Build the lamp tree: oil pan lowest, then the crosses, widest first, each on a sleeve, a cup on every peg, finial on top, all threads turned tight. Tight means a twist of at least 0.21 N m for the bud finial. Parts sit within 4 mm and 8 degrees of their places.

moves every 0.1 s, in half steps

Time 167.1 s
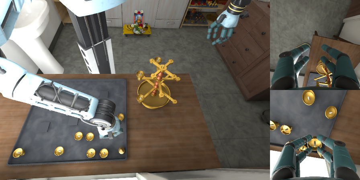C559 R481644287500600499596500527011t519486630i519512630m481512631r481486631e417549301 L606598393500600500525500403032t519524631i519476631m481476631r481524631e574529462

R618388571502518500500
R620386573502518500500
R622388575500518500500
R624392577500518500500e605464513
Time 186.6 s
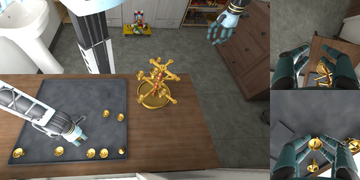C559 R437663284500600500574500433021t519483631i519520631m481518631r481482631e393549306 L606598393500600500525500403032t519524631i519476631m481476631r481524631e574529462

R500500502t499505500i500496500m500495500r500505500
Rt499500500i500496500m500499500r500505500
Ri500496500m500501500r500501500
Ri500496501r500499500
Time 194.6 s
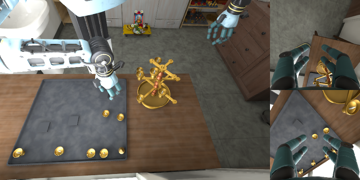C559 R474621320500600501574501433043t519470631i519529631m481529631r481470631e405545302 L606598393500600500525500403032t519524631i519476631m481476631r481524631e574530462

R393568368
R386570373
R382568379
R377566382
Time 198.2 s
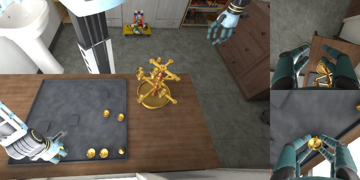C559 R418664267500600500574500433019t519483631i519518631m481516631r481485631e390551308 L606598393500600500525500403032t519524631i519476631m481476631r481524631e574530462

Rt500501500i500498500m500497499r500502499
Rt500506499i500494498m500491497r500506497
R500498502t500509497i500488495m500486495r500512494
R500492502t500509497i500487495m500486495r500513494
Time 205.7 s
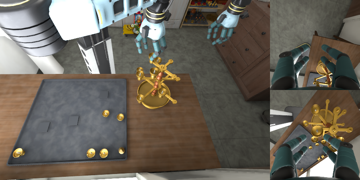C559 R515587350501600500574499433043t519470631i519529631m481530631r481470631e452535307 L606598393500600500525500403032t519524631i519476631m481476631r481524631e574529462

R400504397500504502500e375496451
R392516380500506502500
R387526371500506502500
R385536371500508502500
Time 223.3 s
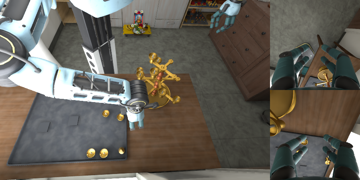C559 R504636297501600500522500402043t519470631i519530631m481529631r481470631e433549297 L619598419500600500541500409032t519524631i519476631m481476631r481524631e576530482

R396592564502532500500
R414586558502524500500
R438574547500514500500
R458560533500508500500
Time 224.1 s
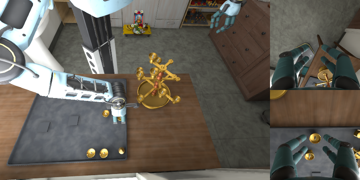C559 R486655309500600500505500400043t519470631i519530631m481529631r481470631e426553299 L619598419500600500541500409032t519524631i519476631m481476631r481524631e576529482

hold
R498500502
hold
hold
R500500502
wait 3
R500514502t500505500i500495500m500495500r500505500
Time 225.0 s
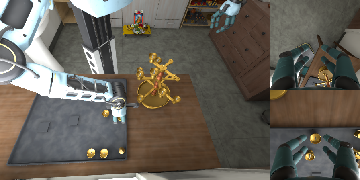C559 R486656309500600500505500400043t519471631i519529631m481529631r481471631e426554299 L619598419500600500541500409032t519524631i519476631m481476631r481524631e576529482

R500530502
R500538502t500505500i500495500m500495500r500505500
R498536500t500505500i500495500m500495500r500505500
R498528500t500504500i500495500m500495500r500505500
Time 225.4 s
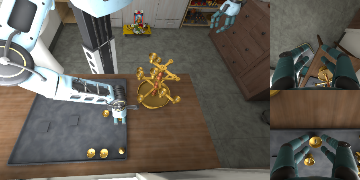C559 R487661309500600500505500400030t519477631i519523631m481523631r481477631e428556300 L619598419500600500541500409032t519524631i519476631m481476631r481524631e576529482

R498522502t500504500i500495500m500495500r500505500
Rt500504500i500495500m500495500r500505500
Rt500504500i500495500m500495500r500505500
Rt500504500i500495500m500495500r500505500
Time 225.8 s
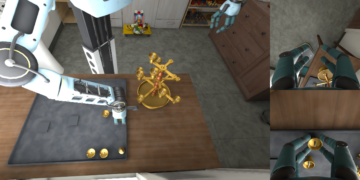C559 R486664309500600500505500400019t519482631i519518631m481518631r481482631e429558300 L619598419500600500541500409032t519524631i519476631m481476631r481524631e576529482

Rt500504500i500495500m500495500r500505500
Rt500499500i500495500m500500499r500505500
Rt500502500i500496499m500496499r500503499
Rt500505498i500492497m500490497r500508497
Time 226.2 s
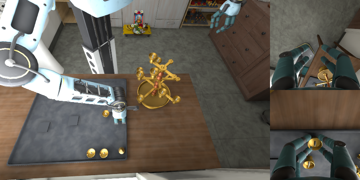C559 R487664309500600500505500400016t519483631i519515632m481517631r481485632e429558300 L619598419500600500541500409032t519524631i519476631m481476631r481524631e576529482

Rt500509496i500488494m500485494r500512494
Rt500509496i500488494r500513494
R498494500i500489495m500489495
R500486500t499506498r500510496
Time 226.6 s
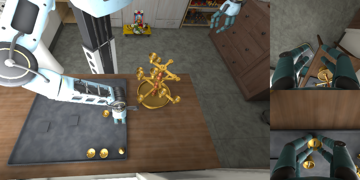C559 R486663309500600500505500400010t520486630i519512630m481513630r481487630e429558300 L619598419500600500541500409032t519524631i519476631m481476631r481524631e576529482

R500474500
R500460502
R504440498
R512422497e489462491
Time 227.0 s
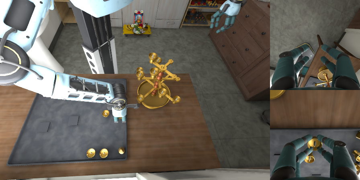C559 R487656309501600500505500400011t519486630i519512630m481513630r481487630e427555300 L619598419500600500541500409032t519524631i519476631m481476631r481524631e576529482

R529400491e495460489
R550382488
R573368483
R589362483
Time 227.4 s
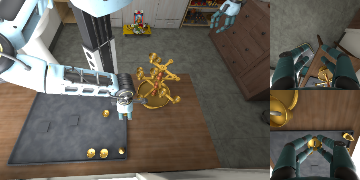C559 R495638306501600500505500400011t519486630i519512630m481513630r481487630e426549298 L619598419500600500541500409032t519524631i519476631m481476631r481524631e576529481

R601364482
R610368487
R618372492
R625378501e611476495
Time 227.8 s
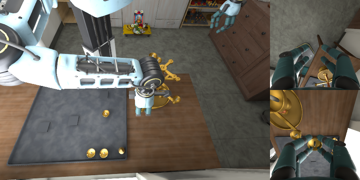C559 R513617304500600500505500400011t519486630i519512630m481513630r481487630e436545296 L619598419500600500541500409032t519524631i519476631m481476631r481524631e576529482

R631386514e625472503
R636396527
R640410543
R640424561
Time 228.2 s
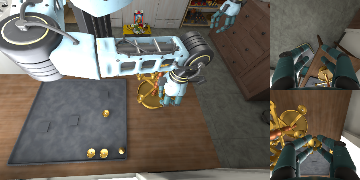C559 R535601308500600500505500400011t519486630i519512630m481513630r481487630e456541297 L620598419500600500541500409032t519524631i519476631m481476631r481524631e576529482

R633444583
R623464600e633488565
R602490619e617496569
R581512631e600506571
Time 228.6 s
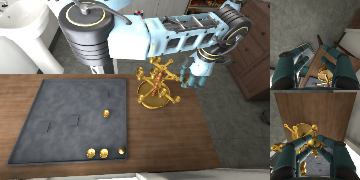C559 R555596324499600500505500400011t519486630i519512630m481513630r481487630e478539306 L620598419500600500541500409032t519524631i519476631m481476631r481524631e576529482

R549532629e573516559
R522544618
R495548590500500498500
R480542562
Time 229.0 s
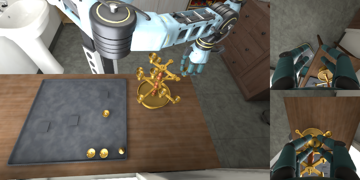C559 R559603342500600500505500400011t519486630i519512630m481513630r481487630e487542314 L620598419500600500541500409032t519524631i519476631m481476631r481524631e576529482

R478528534
hold
hold
hold
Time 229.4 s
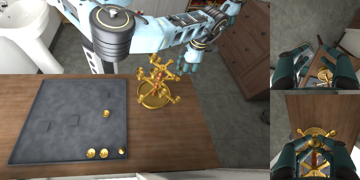C559 R557605345500600500505500400011t519486630i519512630m481513630r481487630e487544314 L620598419500600500541500409032t519524631i519476631m481476631r481524631e576529482

hold
hold
Ri501490496m501490496r501511495
hold
hold
R496498498
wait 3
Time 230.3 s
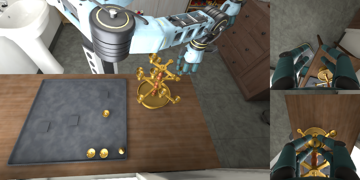C559 R557605344500600500505500400011t519486630i519513630m481513630r481487630e486544314 L620598419500600500541500409032t519524631i519476631m481476631r481524631e576529482

R494512497
R495526495
R495534495
R496532498
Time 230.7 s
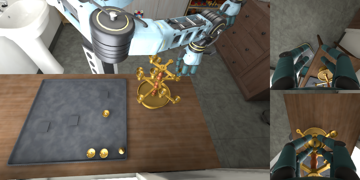C559 R557608344500600500505500400011t519486630i519513630m481513630r481487630e486546314 L620598419500600500541500409032t519524631i519476631m481476631r481524631e576529482

R496526500500500498500
R496522500
R496516500
R496512500
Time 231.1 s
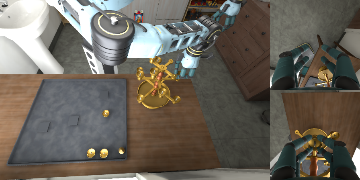C559 R557612344500600500505500400011t519486630i519513630m481513630r481487630e486548315 L620598419500600500541500409032t519524631i519476631m481476631r481524631e576529482

hold
hold
hold
Rt499507498i501490497m501490497r501511496
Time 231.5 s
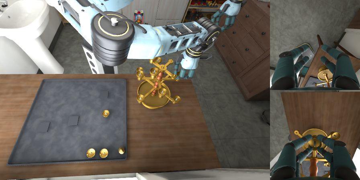C559 R557613344501600500505500400011t519486630i519513630m481513630r481487630e486548315 L620598419500600500541500409032t519524631i519476631m481476631r481524631e576529482

Ri501490497m501490497r501511496
Ri501490496m501490496r501511496
Rt499505498i501492497m501492497r501508497
Rt500502499i500497499m500497499r500503499
Rt500499500i500501500m500501500r500499500
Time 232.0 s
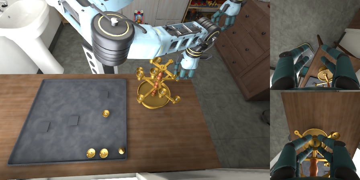C559 R557613344501600500505500400012t519485630i519514631m481514631r481487630e486548315 L620598419500600500541500409032t519524631i519476631m481476631r481524631e576529482

R496496500t500497500i500503500m500503500r500497500
R496494500t500495500i500505500m500505500r500495500
R496488500t499485501i500516500m500516500r500485500
R498484500t499488501i500516500m500514500r500484500
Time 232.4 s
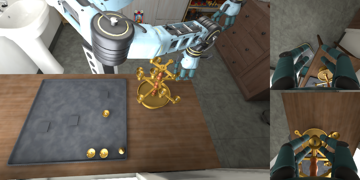C559 R557612344501600500505500400032t519475631i519524631m481524631r481477631e486548314 L620598419500600500541500409032t519524631i519476631m481476631r481524631e576529482

R498474500i500510500m500509500r500490500
R498466498i500503500
R507456491m500501500
R515446478e508468501
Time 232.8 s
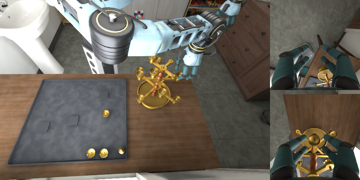C559 R558607343501600500505500400043t518471631i519530631m481529631r481470631e486546314 L620598419500600500541500409032t519524631i519476631m481476631r481524631e576529482

R506432452
R489422424
R460420398
R432430383
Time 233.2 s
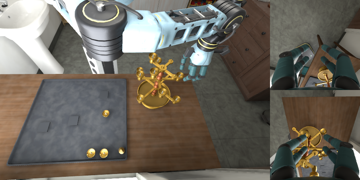C559 R556595331501600500505500400043t518471631i519530631m481529631r481470631e483540310 L620598419500600500541500409032t519524631i519476631m481476631r481524631e576529482

R406456380
R387484386e385490438
R371520402
R361548419
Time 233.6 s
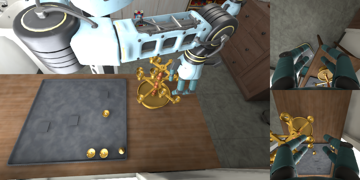C559 R539593313502600500505500400043t518471631i519530631m481529631r481470631e465538300 L619598419500600500541500409032t519524631i519476631m481476631r481524631e576529482

R354574438
R352590454
R352600472
R355606486
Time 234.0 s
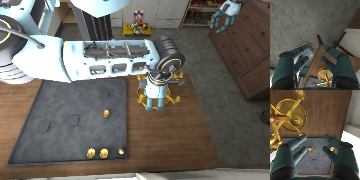C559 R516608306501600500505500400043t518471631i519530631m481529631r481470631e442542295 L619598419500600500541500409032t519524631i519476631m481476631r481524631e576529482

R359610501
R360614509
R363616518
R364616522500500502500
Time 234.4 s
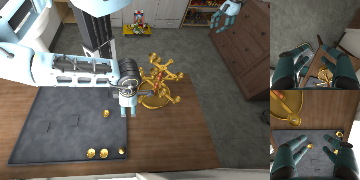C559 R494626307501600500505500400043t518471631i519530631m481529631r481470631e424544298 L619598419500600500541500409032t519524631i519476631m481476631r481524631e576529482

R368618526
R372616529
R384610528
R398598528
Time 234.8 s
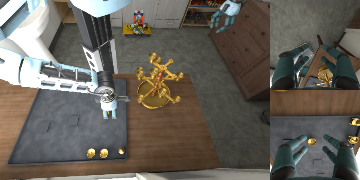C559 R475645311500600500505500400043t518471631i519530631m481529631r481470631e413545301 L619598419500600500541500409032t519524631i519476631m481476631r481524631e576529482

R423582523e489508507
R445564518
R468540512
R483520506
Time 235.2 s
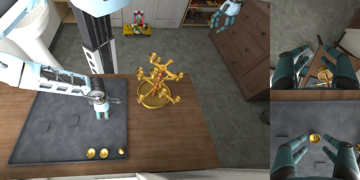C559 R466655313500600500505500400043t518471631i519530631m481529631r481470631e412547302 L619598419500600500541500409032t519524631i519476631m481476631r481524631e576529481

hold
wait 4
R500500502
R502500502
R502500502
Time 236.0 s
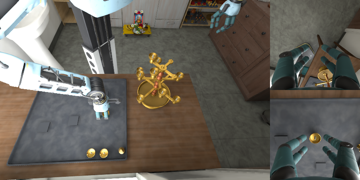C559 R466655313500600500505500400043t518471631i519530631m481529631r481470631e412547302 L619598419500600500541500409032t519524631i519476631m481476631r481524631e576529481

hold
hold
hold
R500516502t500505500i500495500m500495500r500504500
R500530502
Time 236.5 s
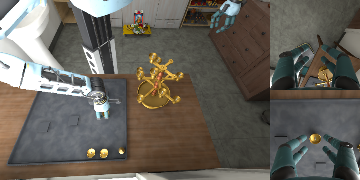C559 R466656313500600500505500400041t518472631i519529631m481529631r481471631e412547302 L619598419500600500541500409032t519524631i519476631m481476631r481524631e576529481

R498538502t500505500i500495500m500495500r500504500
R498536502t500505500i500495500m500495500r500504500
R498530500t500505500i500495500m500495500r500504500
R498522502t500505500i500495500m500495500r500504500
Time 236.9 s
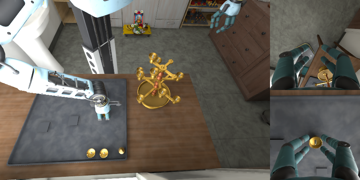C559 R466662313500600500505500400028t518479631i519523631m481522631r481476631e415551302 L619598419500600500541500409032t519524631i519476631m481476631r481524631e576529481

R498514502t500505500i500495500m500495500r500504500
Rt500505500i500495500m500495500r500504500
Rt500505500i500495500m500495500r500504500
Rt500505500i500495500m500495500r500504500
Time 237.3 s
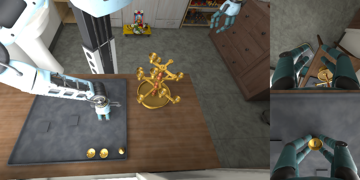C559 R466664314500600500505500400017t518484631i519518631m481517631r481480631e416552302 L619598419500600500541500409032t519524631i519476631m481476631r481524631e576529481

Rt500499500i500495500m500501500r500504500
Rt500499500i500499500m500501500r500504501
Rr500504501
Rt500502499i500497499m500498499r500501500
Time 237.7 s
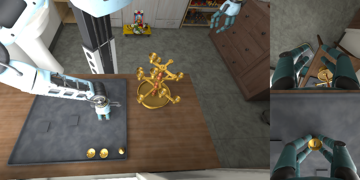C559 R466664314500600500505500400015t518484631i519515632m481517631r481484631e416552302 L619598419500600500541500409032t519524631i519476631m481476631r481524631e576529481

R500498500t500505498i500491497m500492497r500505497
R500494500t500507498i500488496m500489497r500509496
R500486500
R498474500t500506498m500492497
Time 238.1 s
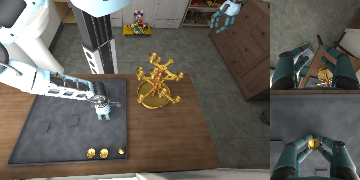C559 R466663313500600500505500400010t519486631i519512631m481514631r481485631e416551302 L619598419500600500541500409032t519524631i519476631m481476631r481524631e576529481

R500460500
R512446499
R527432495
R554416490t500507498i500490496m500491497r500510497
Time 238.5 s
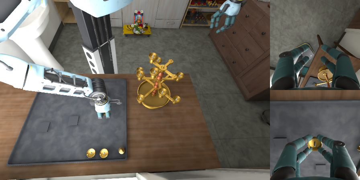C559 R468655313500600500505500400010t519486631i519512631m481514630r481485631e413548302 L619598419500600500541500409032t519524631i519476631m481476631r481524631e576529481

R578402485t500508497i500488495m500490496r500511496
R601392482i500487495m500489496r500512495
R613384480i500487494e553488478
R621380478
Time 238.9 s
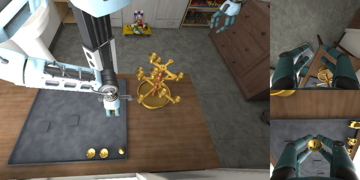C559 R482639310500600500505500400008t519488630i519512631m481513630r481486630e416545300 L619598419500600500541500409032t519524631i519476631m481476631r481524631e576529481

R623378479
R625376479
R625376485
R624374493
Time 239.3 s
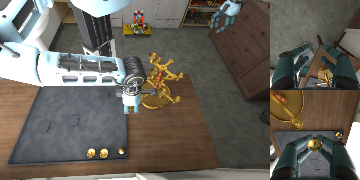C559 R502620306500600500505500400008t519488630i519511631m481513630r481486630e429544297 L619598419500600500541500409032t519524631i519476631m481476631r481524631e576529482

R624376507
R624382527
R623390549e626470505
R620400575
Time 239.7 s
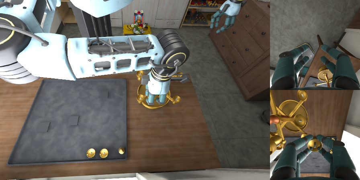C559 R522601309500600500505500400008t519488630i519511631m481513630r481486630e447541296 L619598419500600500541500409032t519524631i519476631m481476631r481524631e576529482

R614412592
R599428601
R580446600
R556466587t499507497r501511496
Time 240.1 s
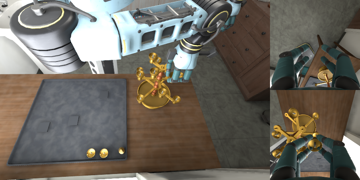C559 R540589324500600500505500400008t519488630i519511631m481513630r481486630e467537300 L620598419500600500541500409032t519524631i519476631m481476631r481524631e576530482

R536484569
R517494544
hold
hold
